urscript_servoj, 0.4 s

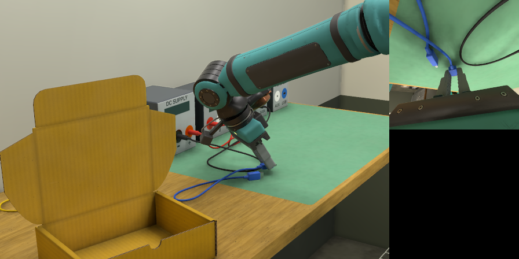R joints -7 -9 122 -27 85 127, 475 -43 877, -21 -49 -85, 92 -40 0, 16. Base. Camera -362 971 1340, 70 -66 -28, -69 -72 -2
servoj([-0.1168, -0.1595, 2.1314, -0.4688, 1.4908, 2.2136])
rq_move(219)
set_base([0.000, 0.000, 0.0000])

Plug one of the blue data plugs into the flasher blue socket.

servoj([0.0496, -0.2394, 2.0856, -0.5480, 1.4182, 1.9553])
rq_move(236)
